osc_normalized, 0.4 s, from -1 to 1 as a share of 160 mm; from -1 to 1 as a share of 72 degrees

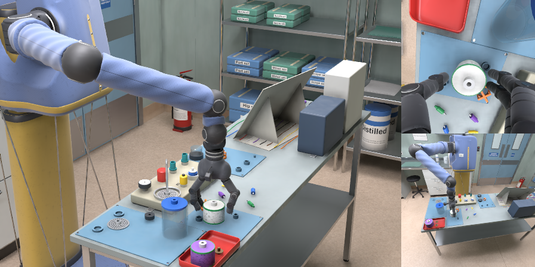R 862 -230 19, 0 0 -100, -98 -17 0, 85, tips 0 -54 177, 15 53 178, -15 53 178. Base. Camera 1766 -1875 1052, -46 80 -38, 87 50 0

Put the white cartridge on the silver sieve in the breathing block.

[-0.002, 0.000, 0.000, 0.000, 0.000, 0.000, -0.01, 0.000, 0.030, 0.000, 0.000, -0.022, 0.000, 0.000, -0.025, 0.000, 0.000, 0.000, 0.000]
